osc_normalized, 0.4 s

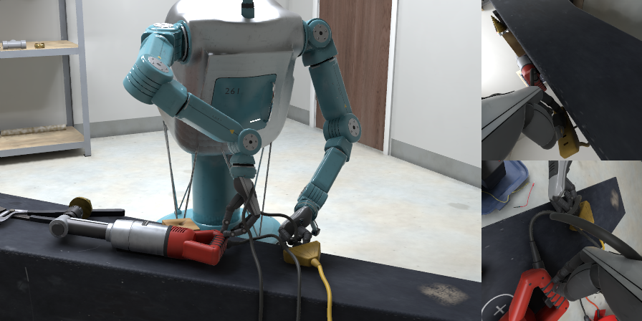R 543 -221 482, -8 -67 -74, 52 60 -61, 0, tips 15 41 124, 21 56 127, 4 49 125. L 571 -17 401, 94 -15 -29, 16 99 2, 2, tips 3 -43 118, 16 -75 125, 7 -45 63. Camera 1961 -900 1101, -86 43 -27, 45 89 0

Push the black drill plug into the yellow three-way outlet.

[-0.140, -0.195, 0.082, -0.230, 0.254, -0.100, 1.00, -0.001, 0.011, -0.001, 0.000, -0.022, -0.005, 0.001, -0.008, 0.003, 0.000, 0.000, 0.000, 0.000, 0.000, 0.000, 1.00, 0.000, 0.000, 0.000, 0.000, 0.000, 0.000, 0.000, 0.000, 0.000]
